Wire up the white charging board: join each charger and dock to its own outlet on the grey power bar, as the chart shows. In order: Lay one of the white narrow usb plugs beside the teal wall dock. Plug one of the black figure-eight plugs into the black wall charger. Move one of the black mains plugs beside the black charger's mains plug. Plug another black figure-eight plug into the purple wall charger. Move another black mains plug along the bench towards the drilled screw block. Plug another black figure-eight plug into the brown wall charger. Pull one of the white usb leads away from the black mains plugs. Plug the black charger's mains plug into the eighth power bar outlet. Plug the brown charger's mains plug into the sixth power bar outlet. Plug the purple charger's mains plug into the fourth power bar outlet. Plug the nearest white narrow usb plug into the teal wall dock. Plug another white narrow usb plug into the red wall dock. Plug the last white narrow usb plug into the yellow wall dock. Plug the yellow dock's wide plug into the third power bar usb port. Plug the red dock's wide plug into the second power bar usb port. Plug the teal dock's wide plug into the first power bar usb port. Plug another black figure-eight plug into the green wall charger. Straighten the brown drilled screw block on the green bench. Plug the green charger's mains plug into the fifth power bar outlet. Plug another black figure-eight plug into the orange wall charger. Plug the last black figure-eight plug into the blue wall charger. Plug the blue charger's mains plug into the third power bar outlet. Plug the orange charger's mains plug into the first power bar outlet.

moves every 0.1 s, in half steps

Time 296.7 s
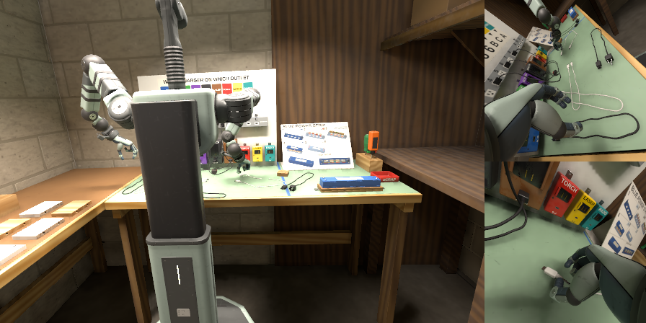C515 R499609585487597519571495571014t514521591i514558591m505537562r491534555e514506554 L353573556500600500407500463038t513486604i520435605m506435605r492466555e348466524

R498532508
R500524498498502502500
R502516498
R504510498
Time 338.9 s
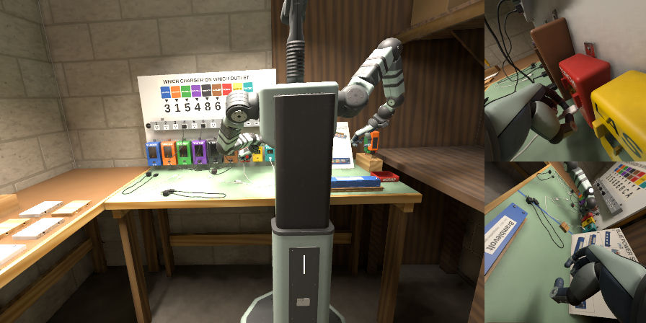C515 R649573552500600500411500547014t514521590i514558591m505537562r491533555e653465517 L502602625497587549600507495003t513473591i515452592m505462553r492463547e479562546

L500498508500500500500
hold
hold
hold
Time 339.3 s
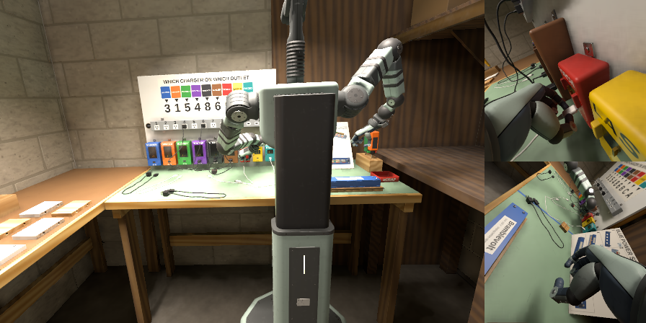C515 R649573552500600500412500547014t514521590i514558591m505537562r491533555e653465517 L502602625496587549600507495003t513473591i515452592m505462553r492463547e479562547

hold
hold
hold
L500498502t504484491i504515490
L498498500t501497499i501503499
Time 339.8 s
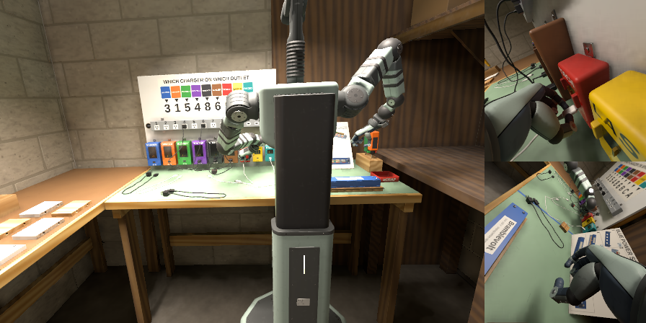C515 R649573552500600500412500547014t514521590i514558591m505537562r491533555e653465517 L502602625497587549600507495003t513473591i515452592m505462553r492463547e479562547

Lt500501500i500499500
hold
Lt501502500i500499500
L500500498i500499500
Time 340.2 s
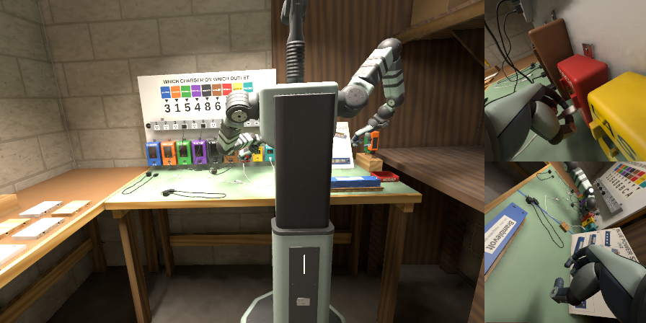C515 R650573552500600500412500547014t514521590i514558591m505537562r491533555e653465517 L502602626497587549600507495006t513474591i515451592m505462553r492463547e479562547

L499500488500500496500t500505500i499496500
L501500480500500492500t500505500i499492499m500501504r500502503
L501500474500500492500t501503500m500502506r500503505
L501500476500500492500t501499499i499497499m500502506r500502505
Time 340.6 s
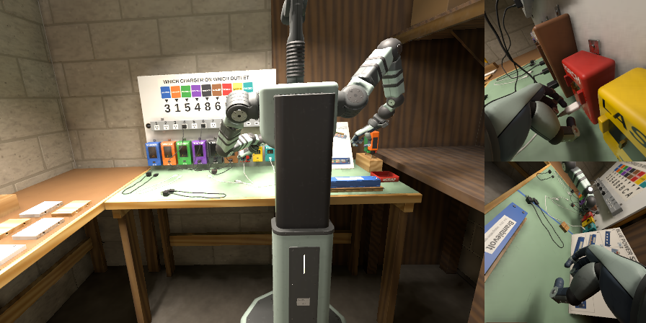C515 R650573552500600500412500547014t514521590i514558591m505537562r491533555e653465517 L503602623500587549600503495013t513479591i514444592m505463556r492465549e478564544

L499500484t501498500m500500505r500501505
Li500501500m500499504r500500504
hold
hold
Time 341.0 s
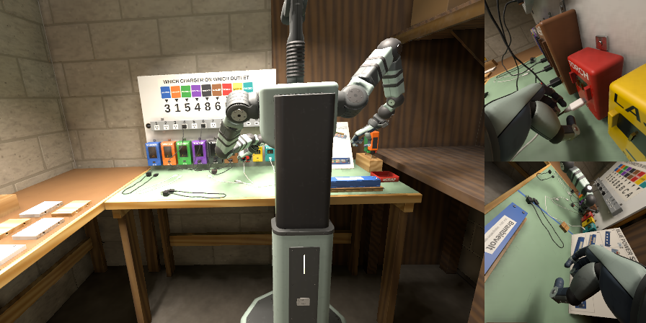C515 R650573552500600500412500547014t514521590i514558591m505537562r491533555e653465517 L503602621502587549600501495011t514477591i514444592m505463562r492466555e477566542

L496502496t500497500i500503500m500500501r500500501
L492504494498500498500t501496500i501505500
hold
L496500498t501497500i501505500
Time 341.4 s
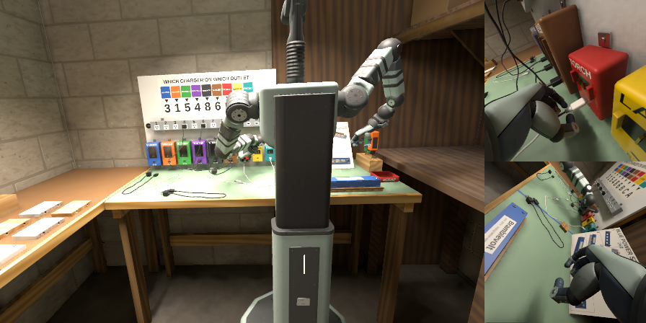C515 R650573552500600500412500547014t514521590i514558591m505537562r491533555e653465517 L502603620503588548600500495006t515474591i515448592m505463562r492466556e477566541

Lt500498500i500505500
L500498500t500498500i500505500
L500496502t500498500i501505500
L502494502t500497500i501505500
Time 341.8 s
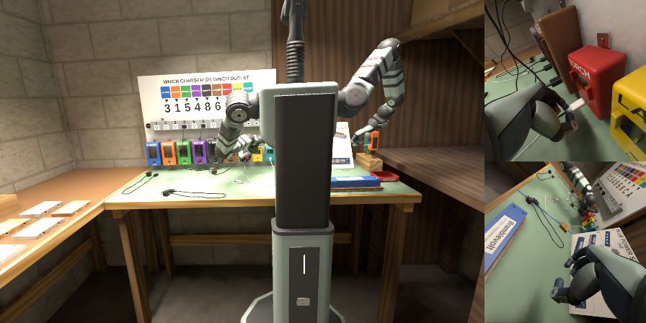C515 R650573552500600500412500547014t514521590i514558591m505537562r491533555e653465517 L502603621503588548600500495001t515472591i516453592m505463562r492466556e477566542

L502494504t499496500i500503500
L502496506t500496497i500504497
L504496508t502487491i503513490m500500498r500500498
L504496510t504480485i505520483m500500497
